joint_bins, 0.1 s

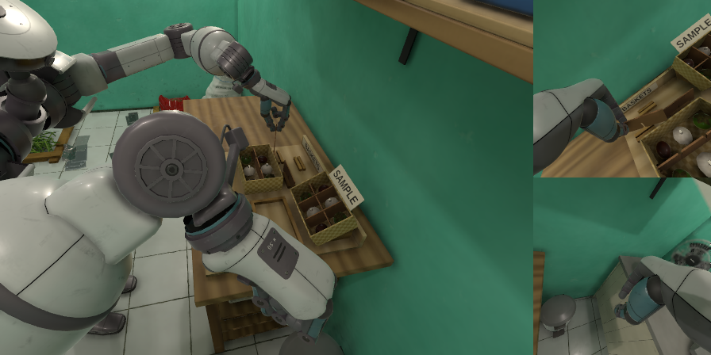R joints 144 70 -79 96 -111 95 -129, 755 -525 274, 0 0 -100, 86 -50 0, 4, tips 21 40 153, 24 76 154, 9 54 93. L joints 134 47 -86 110 59 -81 68, 808 150 134, 9 1 -100, -99 -7 -10, 0, tips 21 -47 153, 25 -67 155, 9 -54 86. Torso joints 280. Base. Camera 707 -678 649, 7 74 -67, 100 -5 6

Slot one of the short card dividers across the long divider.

129 128 128 128 128 128 128 9 128 128 128 128 128 128 128 128 128 128 130 130 126 141 141 102 0 128 128 128 128 128 128 128 128 128 127 128 128 128
